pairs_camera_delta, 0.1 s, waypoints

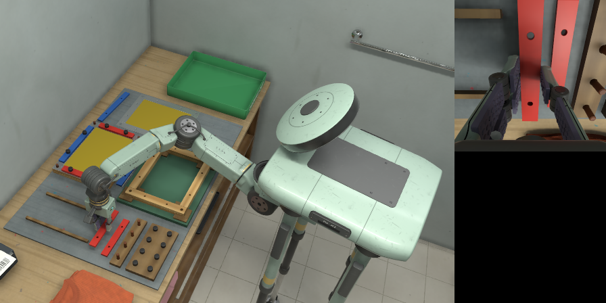R -429 256 1633, -9 68 72, 93 31 -18, 23. Base. Camera 1457, 10 -69 -72

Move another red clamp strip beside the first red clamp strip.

position x=-2 y=+4 z=+5 rotation rx=-0.1 ry=+0.1 rz=+0.5 grip=-11 | base forward=+0 left=+0 turn_left=+0.0
